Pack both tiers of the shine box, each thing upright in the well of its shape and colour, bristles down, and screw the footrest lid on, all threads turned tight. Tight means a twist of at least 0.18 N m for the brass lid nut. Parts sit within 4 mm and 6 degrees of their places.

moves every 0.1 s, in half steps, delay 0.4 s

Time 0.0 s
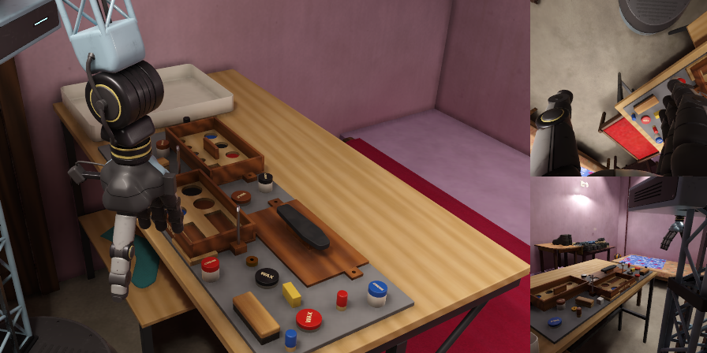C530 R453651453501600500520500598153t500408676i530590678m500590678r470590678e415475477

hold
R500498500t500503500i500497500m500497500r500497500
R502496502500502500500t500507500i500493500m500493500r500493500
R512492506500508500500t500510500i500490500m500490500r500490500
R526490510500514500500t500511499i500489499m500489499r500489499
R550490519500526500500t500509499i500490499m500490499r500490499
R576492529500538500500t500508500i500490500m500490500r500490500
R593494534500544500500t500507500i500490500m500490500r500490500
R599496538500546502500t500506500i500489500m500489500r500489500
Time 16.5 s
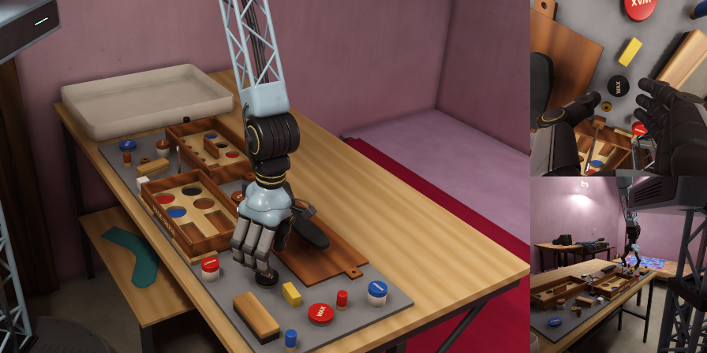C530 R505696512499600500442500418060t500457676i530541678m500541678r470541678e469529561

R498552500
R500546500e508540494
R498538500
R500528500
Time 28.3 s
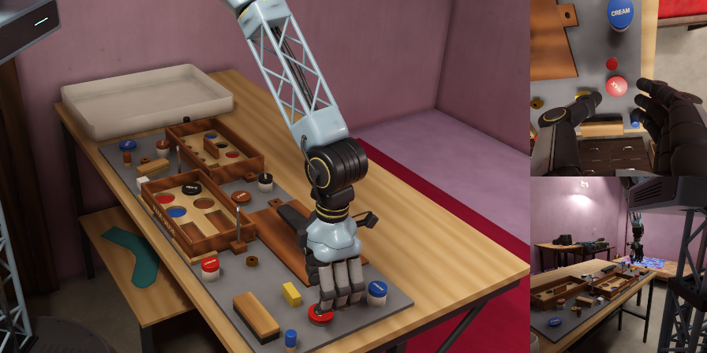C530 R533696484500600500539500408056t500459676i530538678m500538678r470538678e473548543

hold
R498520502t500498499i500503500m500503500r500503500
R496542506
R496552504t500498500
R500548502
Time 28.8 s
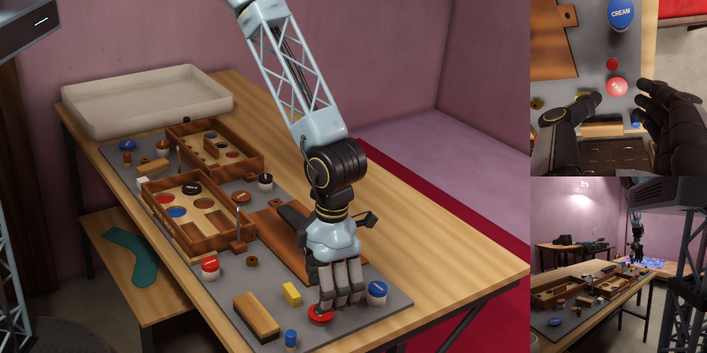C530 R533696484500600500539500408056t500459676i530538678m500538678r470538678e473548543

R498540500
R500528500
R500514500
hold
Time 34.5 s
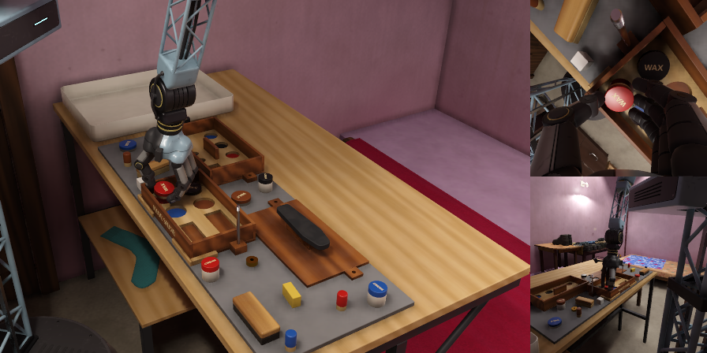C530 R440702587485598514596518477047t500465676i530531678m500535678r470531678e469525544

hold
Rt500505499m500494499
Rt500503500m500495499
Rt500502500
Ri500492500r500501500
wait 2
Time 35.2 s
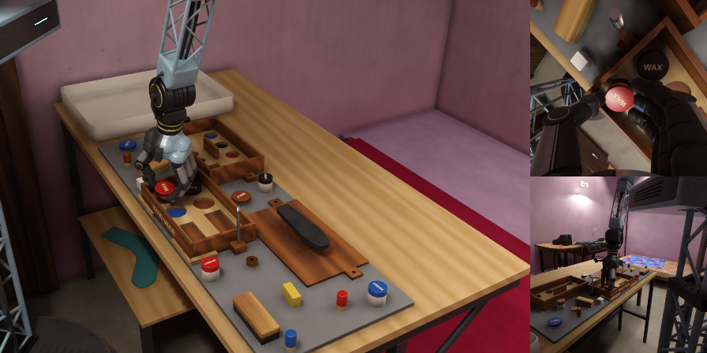C530 R440702587486598514596517477046t500466676i530530678m500535679r470530678e469525543

hold
hold
hold
hold
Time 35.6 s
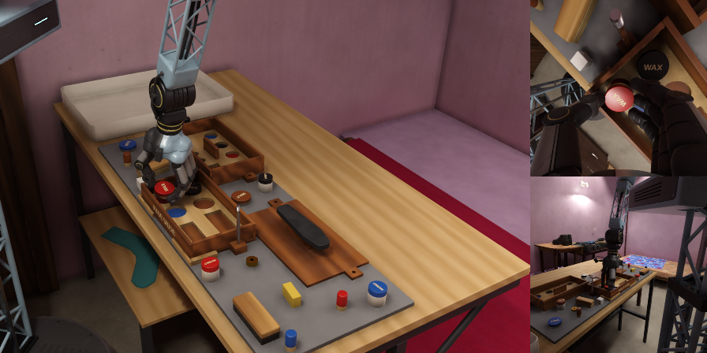C530 R440702587486598514596517477047t500465676i530525678m500535679r470530678e469525543

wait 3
R502502502
R502506502
R502510502
R500510500
R500510500
R500510500
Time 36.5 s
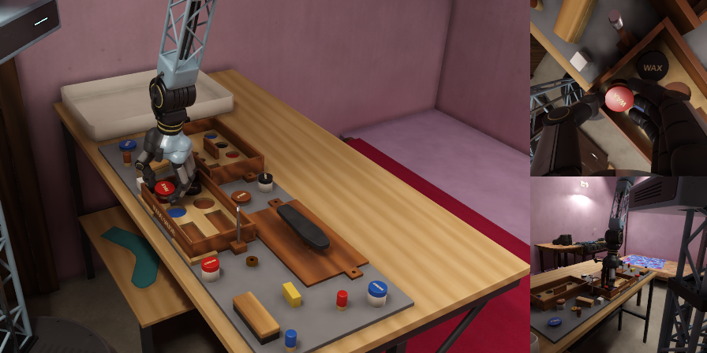C530 R440702587486598514596517477047t500465676i530522678m500535679r470531678e469525543

R500506500
hold
hold
hold
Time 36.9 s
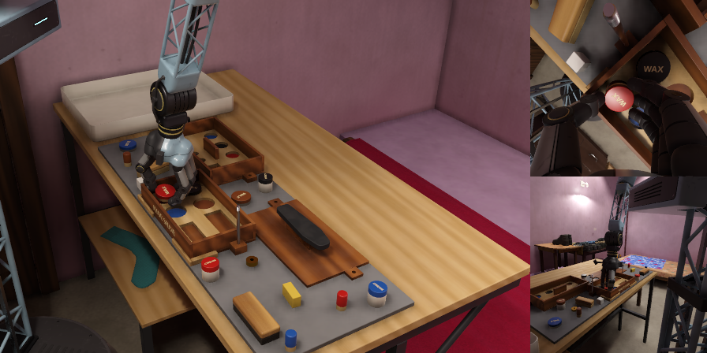C530 R440704588485598514596517477047t500465676i530522678m500535679r470531678e470528543

hold
Rt500490500m500504500
Rt500485499m500505500
Rt500485499m500507500
Rt500485499m500502500
Rt500485500r500501500
Rt500486502m500500501
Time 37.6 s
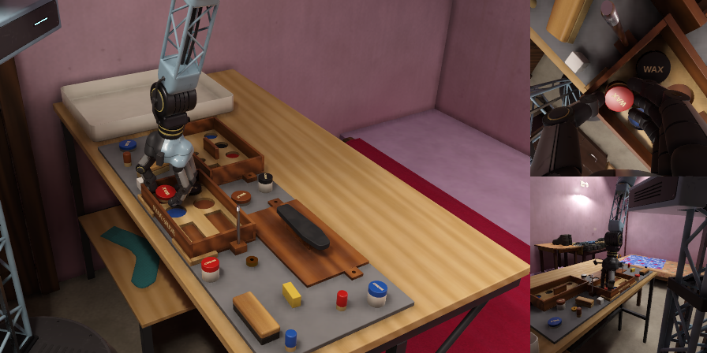C530 R440705588486598513596517477048t500464676i530522678m500535679r470530678e470528543

Rt500488503m500499501
Rt500492503m500499502
Rt500495504
hold
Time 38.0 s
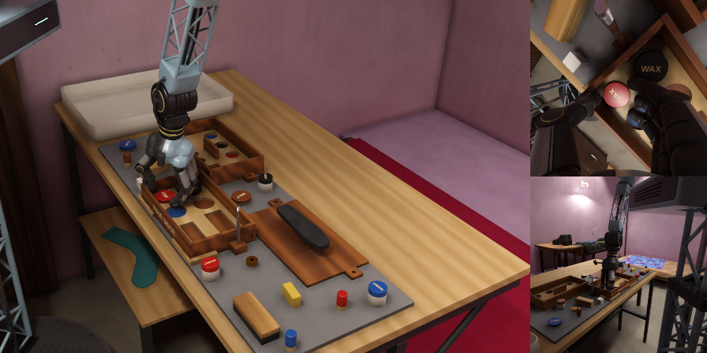C530 R441705587486598513596517477056t500458675i530522678m500538678r470529677e470528543

Rt500502499m500500498
Rt500502497m500502498
R494500502t500500498m500503499
R498480502500502498500t500498501m500501501
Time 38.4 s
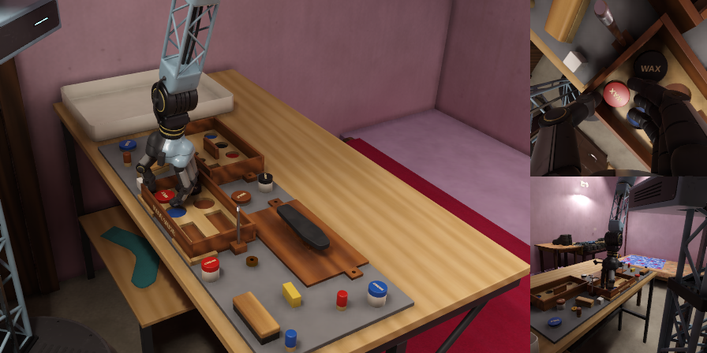C530 R441704587486598513596517477055t500459677i530522678m500537680r470530677e470528543

R502462500498506498500m500499502
R510458502496510500500t500496502i500501500m500499501r500501500
R520466504496514500500i500506500m500501500r500504500
R532476503494518500500t500496499i500513500m500503499r500508500
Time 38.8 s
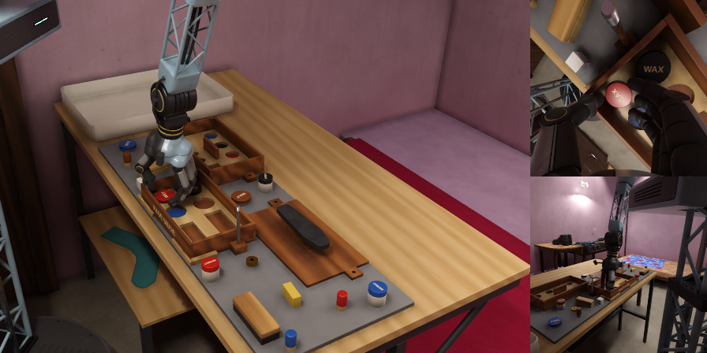C530 R440704588486598514596517477053t500463675i530522678m500539678r470530677e470528544

R540482501494520498500t500498499i500515500m500501499
R544484505494520498500t500500499i500511500
R542486505494518500500t500502499m500499499
R540490507494516498500e466472621
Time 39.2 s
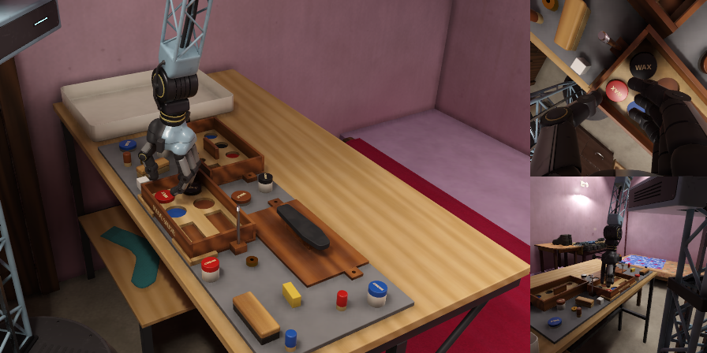C530 R442697588487598512594516470056t500459677i530523678m500538680r470531678e467519547

R536494507496514496500e468486603
R534496501496514498500e470494591
R532498501496512498500e475498570
R530498503496512498500e479500554
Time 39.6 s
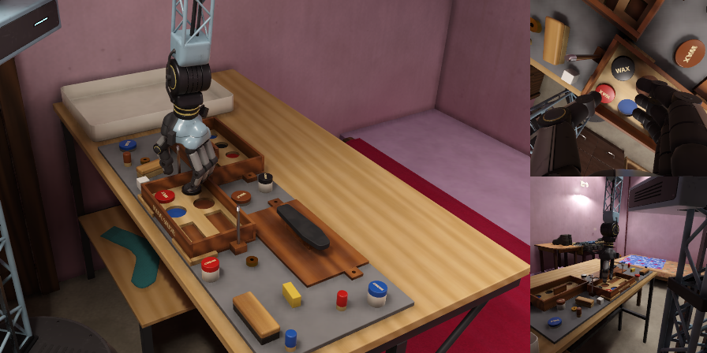C530 R452693589489599510588514454057t500458676i530538678m500539678r470538678e462510565

R530498501496514498500e483502544
R540498501494518498500e481506550
R562500505492526496500e471516574
R580502511490534496500m500499500e465528589
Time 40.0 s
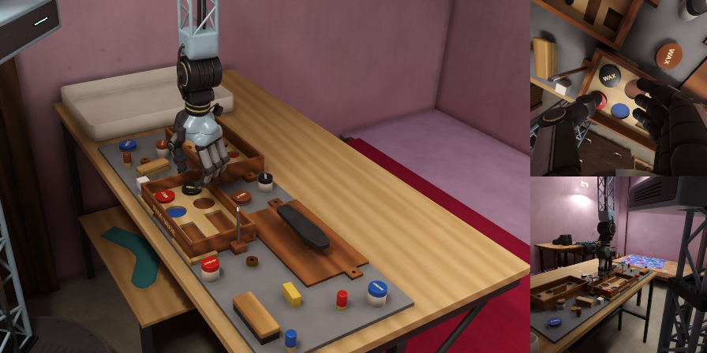C530 R460692590492599509583511445056t500459676i530538678m500539678r470538678e456508584

R586504513490536494500e471534575
R582508509492534494500e477540562
R564512505494528494500e485538546
R542514503496520494500e492530528
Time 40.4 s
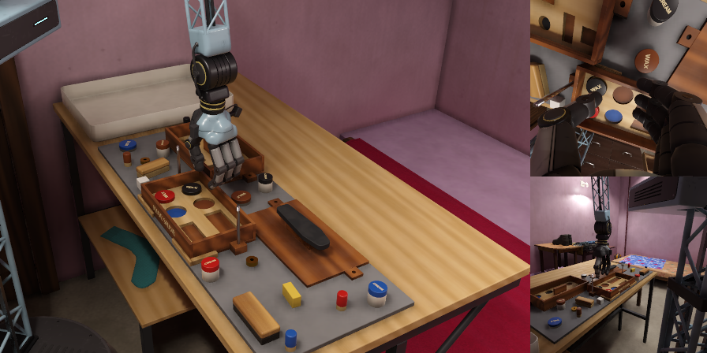C530 R469692590494600506574508433056t500459676i530538678m500539678r470538678e451510597

R522512502498512496500
R510508500
R502504500500502498500
hold
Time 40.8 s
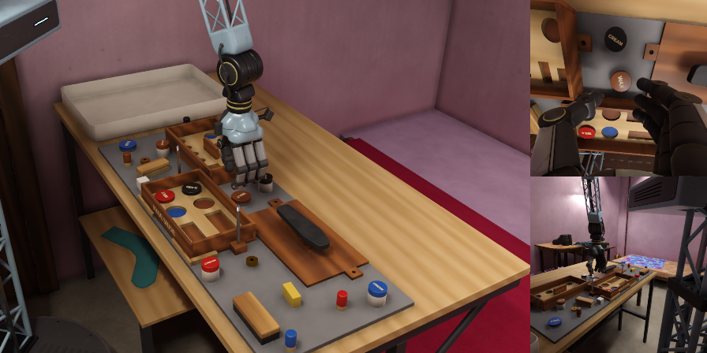C530 R487694592498600501554502416056t500459676i530538678m500538678r470538678e445519612

hold
hold
hold
R496520498t500497500i500503500m500503500r500503500
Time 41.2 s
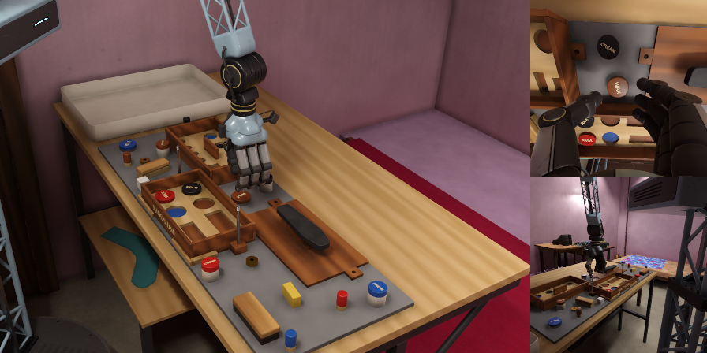C530 R489696593500600500550500414056t500459676i530538678m500538678r470538678e445522614

R494542498
R496552498
R500548500t500499500
R498540500
R500528500
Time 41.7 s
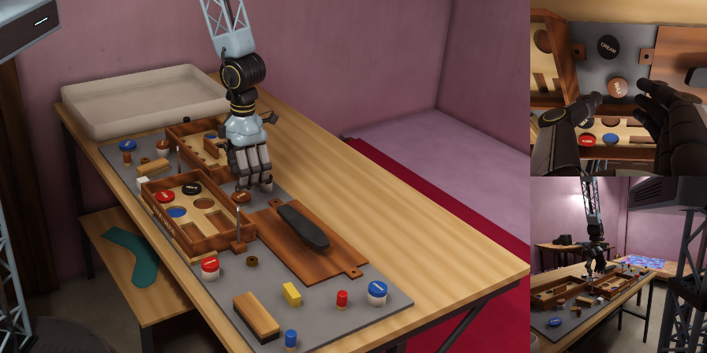C530 R489697593500600500550500414056t500459676i530538678m500538678r470539678e446523613

R500514500
R500504500
hold
hold
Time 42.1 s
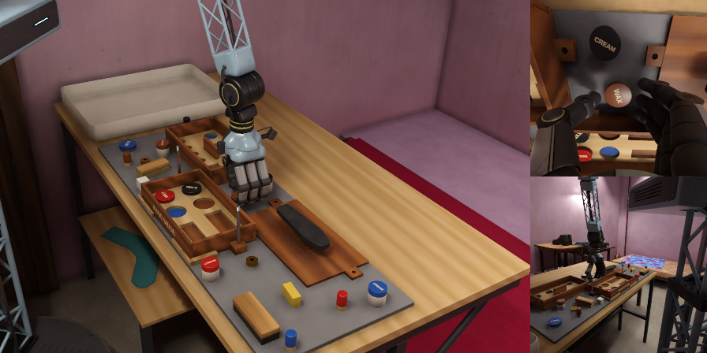C530 R488707592500600500550500414060t500457676i530541678m500540678r470541677e450531611

Rt500502500i500498500m500498500r500499501
R500498500t500505500i500495500m500495500r500496501
hold
Rt500505500i500495500m500495500r500495500
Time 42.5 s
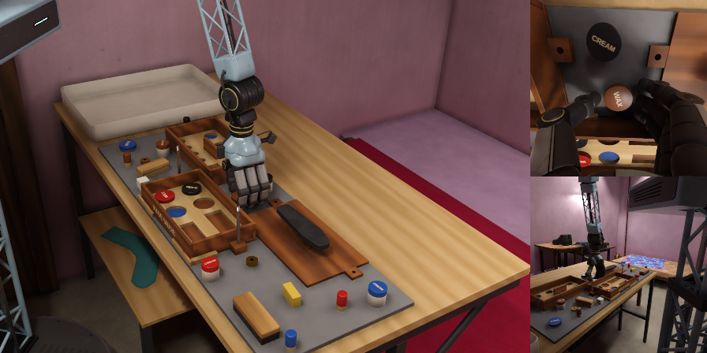C530 R488710592500600500550500414060t500457676i530541678m500540678r470541677e451533611

Rt500505500i500495500m500495500r500494500
Rt500505500i500495500
Rt500506498i500497499r500497499
Rt500513496i500495498m500493498r500494498
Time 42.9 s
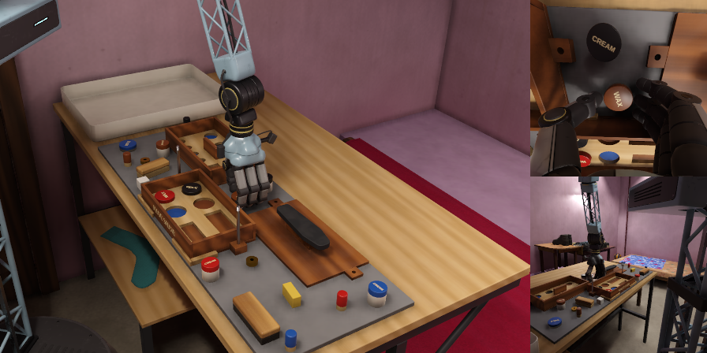C530 R488710592500600500550500414053t500461676i530537678m500537678r470538678e451533611

R500496500t500518495i500493498m500490498r500492498
R500476500t500514497i500495499r500495499e490482508
R500452498500502500500i500496500m500486497r500496500e480460514
R494436498500508500500t500507499m500487497
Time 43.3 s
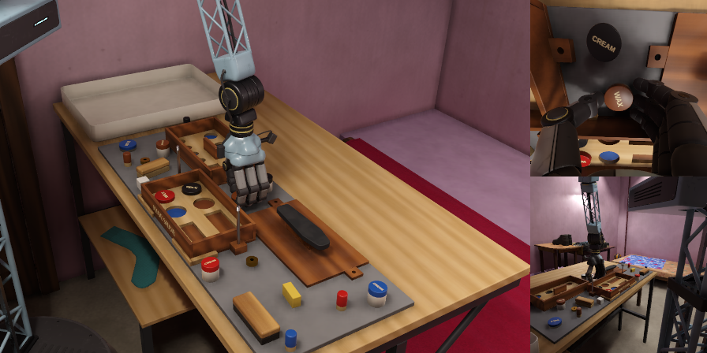C530 R488710592500600500550500414047t500464676i530532678m500535678r470532678e451533611

R486436494500514500500t500504500i500500501m500488498r500500501
R474448488500518500500t500502500i500502501m500490498r500502501
R460464485498520500500t500501500i500503501r500503501
R438480475498526500500t500501500i500503501m500492499r500503501e498462478
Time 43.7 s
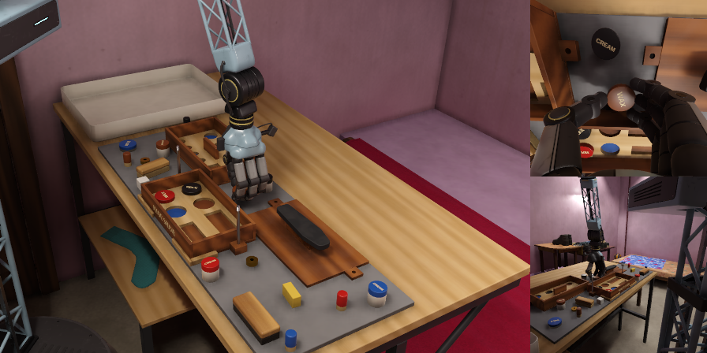C530 R488703592500600500549500413045t500470675i530526676m500538679r470526677e449528612

R419492469500530500500t500501500i500503501m500493499r500503500e517464448
R427508469502526500500t500501500r500503500e525482448
R446520475500522502500t500501500i500502500m500495499e510512494
R462534487500518502500e498536528
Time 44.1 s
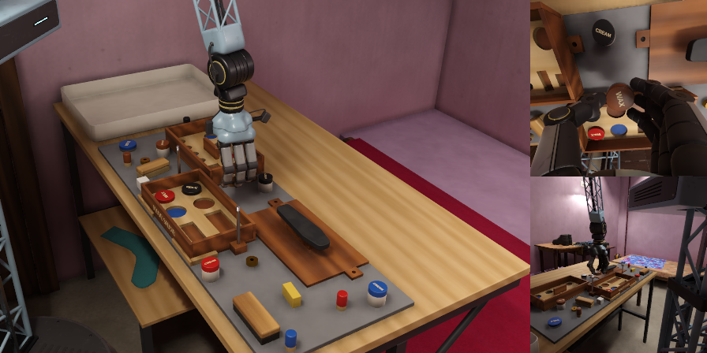C530 R481692590501600500536500407046t500467676i530527677m500536679r470527678e445516611

R476540496500514500500
R488536494500510500500i500501500r500501500
R496530494500506500500
R500520500
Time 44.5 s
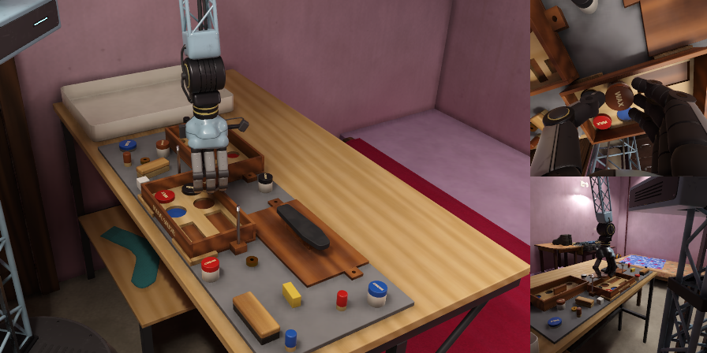C530 R468694584501600500519500402047t500465676i530530678m500535679r470530678e448513604

hold
Rm500495499r500499500
hold
hold
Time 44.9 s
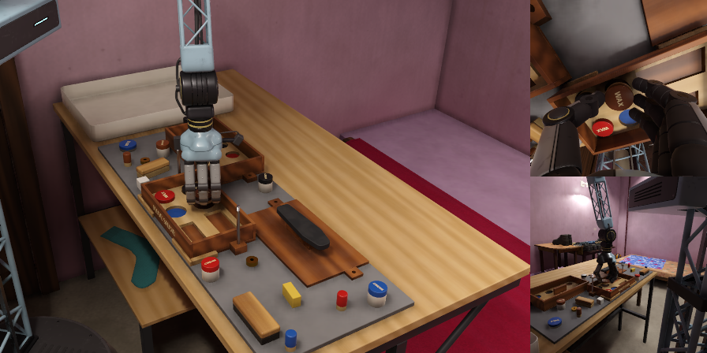C530 R464703583500600500511500401047t500465676i530531678m500535679r470531678e448521609

hold
hold
R498504500t500502499
R498508502498500500500
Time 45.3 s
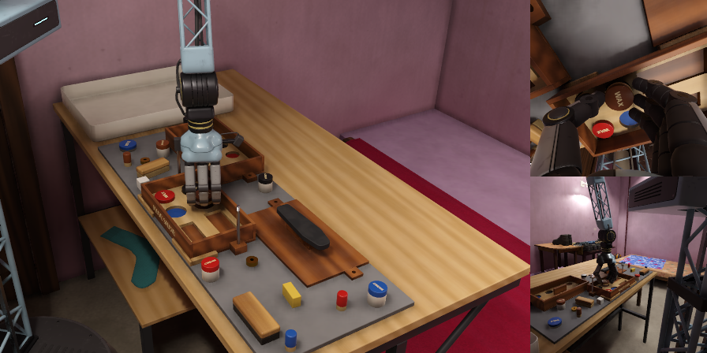C530 R465703583501600500511500401047t500465676i530531678m500535679r470531678e449522609

R500508502
R500508500t500503499i500499500m500494499
R500510500t500505499m500493499r500499500
R500510500i500498500
R500506500
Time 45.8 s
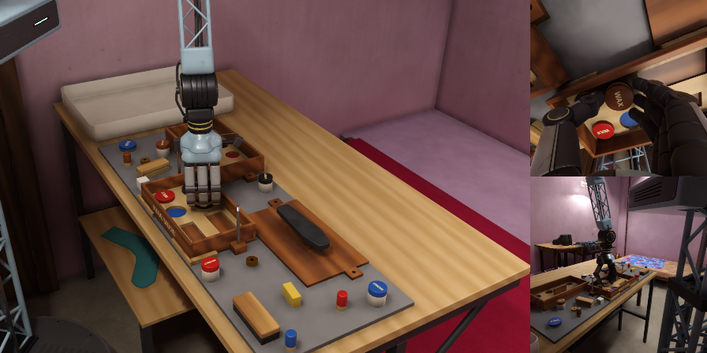C530 R464704583501600499511499401047t500465676i530531678m500535679r470531678e448523610

Rm500494499
Rt500504499
Rt500503499i500501500m500495499
Rr500501500
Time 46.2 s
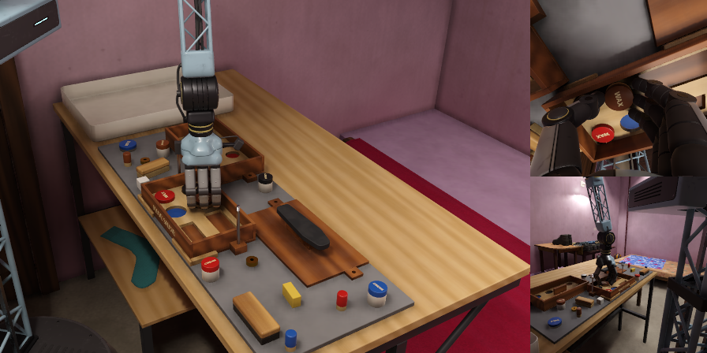C530 R465706584500600499511499401047t500465676i530530678m500535679r470530678e449525610

Rt500502500
hold
Rt500503500m500494499
Rm500495499
Rt500501500m500499500
Rt500500499m500501500
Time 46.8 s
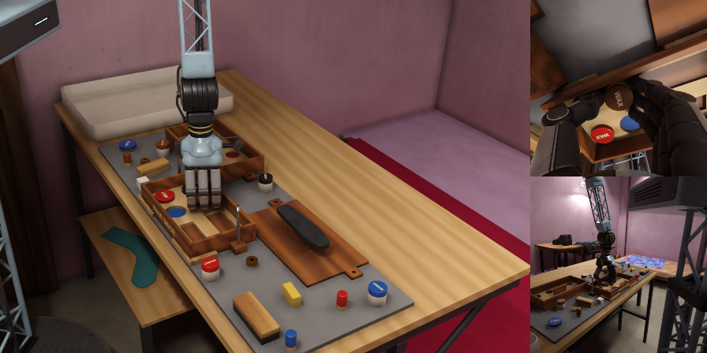C530 R465706584501600499511499401047t500465676i530530678m500535679r470530678e449525610

Rt500499500i500501500r500501500
Rt500499500i500502500m500501500
Rt500498500m500501500r500502500
Rt500496500i500506500m500503500r500506500
Ri500507500r500506500
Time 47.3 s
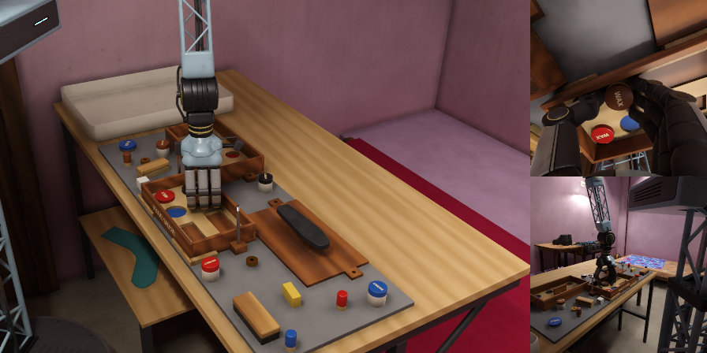C530 R465706584501600499511499401049t500464676i530530678m500536679r470531678e449525610

Rm500502499r500505500
Ri500503500
R500498500
R500480500
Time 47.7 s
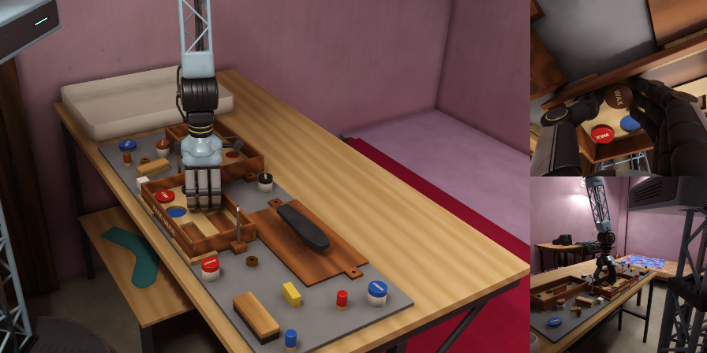C530 R465706584501600499511499401051t500462676i530532678m500537679r470533678e449525610

R498458500
R496432502500498500500
R492414508500496502500
R484404518500496502500
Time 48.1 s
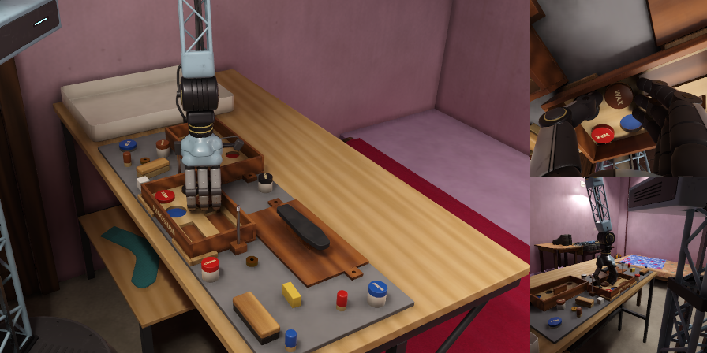C530 R465706584501600499511499401055t500460676i530538678m500538678r470537678e449525610

R474406526500496500500e460402479
R461418543500496500500e440420517
R449436559500496502500e429436543
R439456569500496502500
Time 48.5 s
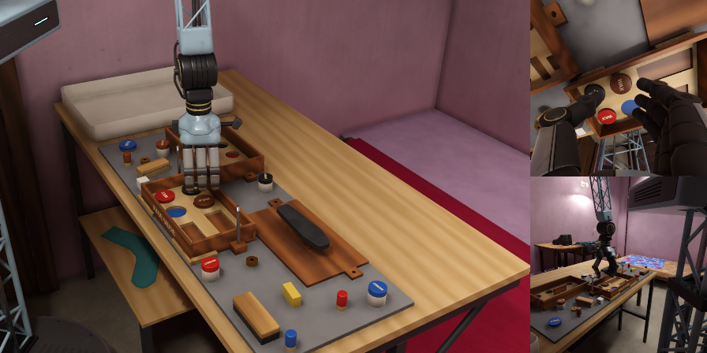C530 R463690585500600499512499401055t500460676i530538678m500538678r470538678e447510604

R435474575500494502500
R433490579500494502500
R431498581500496502500
R431500579500496500500e443498557
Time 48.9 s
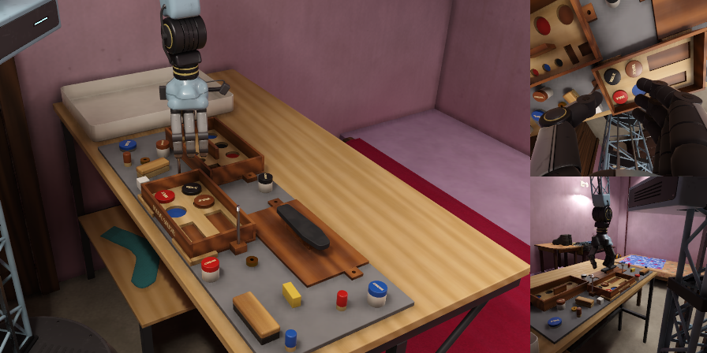C530 R456674594501600500515499401055t500460676i530538678m500538678r470538678e435492605

R433500579500496500500e435500561
R433500581500496500500e429502561
R433500581500494500500e419504563
R435500577500494502500e419504559
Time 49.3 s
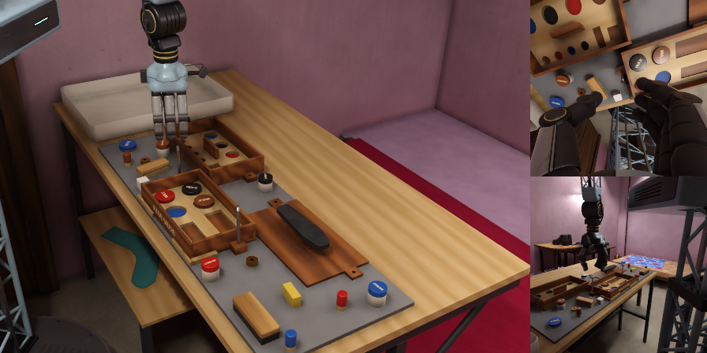C530 R440671613500600500519500402055t500460676i530538678m500538678r470538678e423487615

R435500575500496502500e427504547
R435502577500496500500e433504539
R435506579500496500500e431508539
R435516577500496500500e429520545
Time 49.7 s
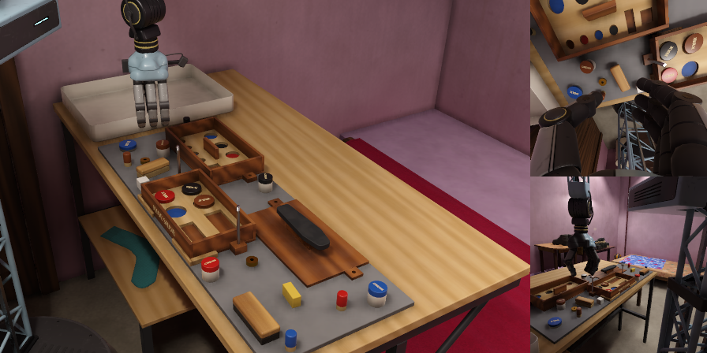C530 R425671631500600499523499403055t500460676i530538678m500538678r470538678e407487629

R439530575502496500500e431534549
R449552565502494500500e457552549
R457570553e489564542
R471574535500496500500e520566528
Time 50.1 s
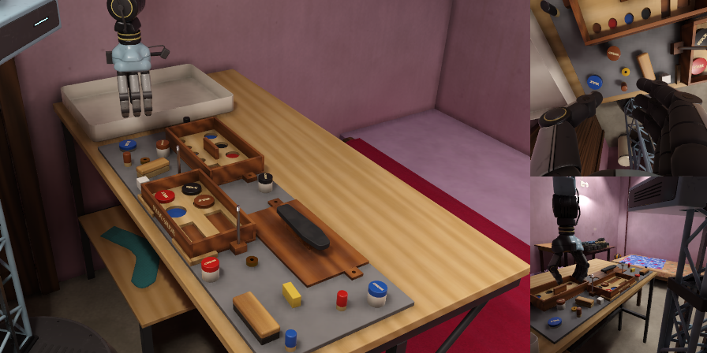C530 R411672648500600499526499403055t500460676i530538678m500538678r470538678e390489639

R484570518e548560513
R494554508502498500500e558546503
R500538502e552532497
R500522500502498500500e536518495
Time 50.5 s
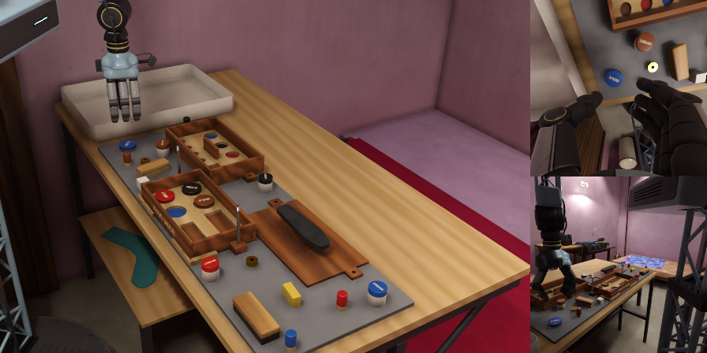C530 R400684661500600499529499404055t500460676i530538678m500538678r470538678e378500651

Re520506496
hold
hold
hold
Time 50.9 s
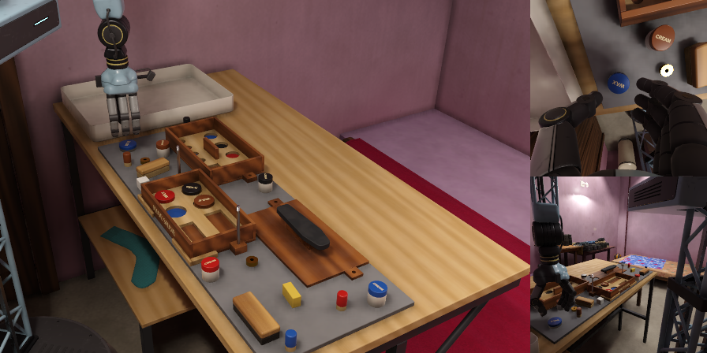C530 R399695663500600499530499405055t500460676i530538678m500538678r470538678e386511654

hold
R504520500t500499500i500501500m500501500r500502500
R510542500t500497500i500503500m500503500r500503500
R508550500r500503500
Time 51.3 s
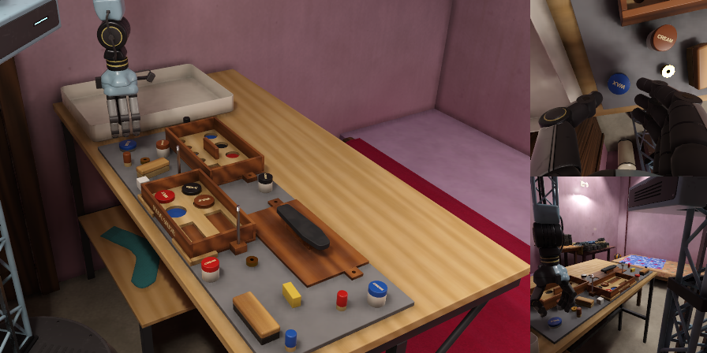C530 R399696663500600500531500405055t500460676i530538678m500538678r470538678e388512653

R502548500m500502500
R500538500
R498528500
R502514500
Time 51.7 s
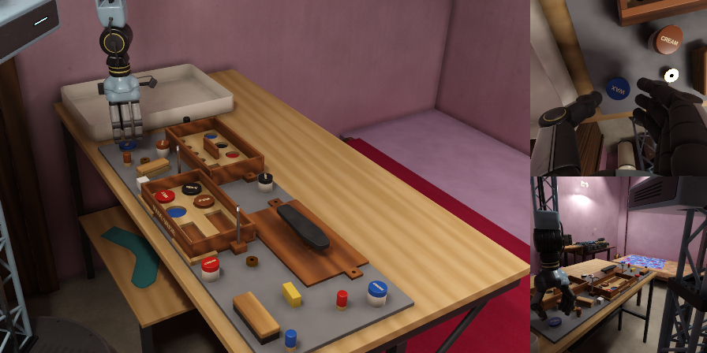C530 R400702663500600499531499405058t500459676i530539678m500540678r470539678e391516654

hold
hold
hold
Rt500502500i500498500m500499500r500499500
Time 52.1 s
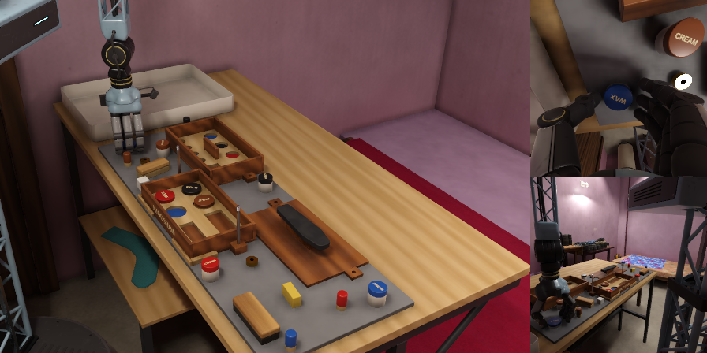C530 R400710663500600499531499405060t500457676i530540678m500541678r470540678e396525654

Rt500505500i500495500m500495500r500495500
hold
Rt500505500i500495500m500495500r500495500
Rt500506500i500495500m500495500r500495500
